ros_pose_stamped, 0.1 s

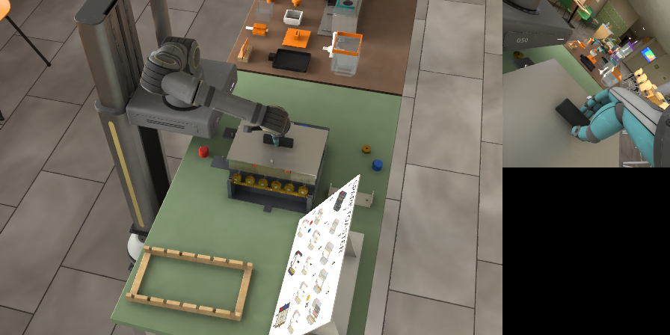R 391 -121 179, -1 1 -100, 0 100 1, 26, tips 13 21 105, 18 59 105, 3 59 105. Base. Camera 668 -1268 1458, -19 61 -77, 96 27 -3
pose: {position: {x: 0.3914, y: -0.1207, z: 0.1793}, orientation: {x: 0.001, y: -1.000, z: -0.004, w: 0.003}}
gripper: {position: 0.0255}
thumb: {thumb_x: 0.0127, thumb_y: 0.0206, thumb_z: 0.1046}
index: {index_x: 0.0181, index_y: 0.0587, index_z: 0.1053}
middle: {middle_x: 0.0034, middle_y: 0.0587, middle_z: 0.1052}
base: {forward: 0.0000, left: 0.0000, turn_left: 0.000}

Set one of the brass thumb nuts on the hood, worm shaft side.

pose: {position: {x: 0.3919, y: -0.1205, z: 0.2041}, orientation: {x: 0.001, y: -1.000, z: -0.004, w: 0.003}}
gripper: {position: 0.0259}
thumb: {thumb_x: 0.0129, thumb_y: 0.0204, thumb_z: 0.1047}
index: {index_x: 0.0180, index_y: 0.0594, index_z: 0.1052}
base: {forward: -0.0001, left: 0.0000, turn_left: 0.000}
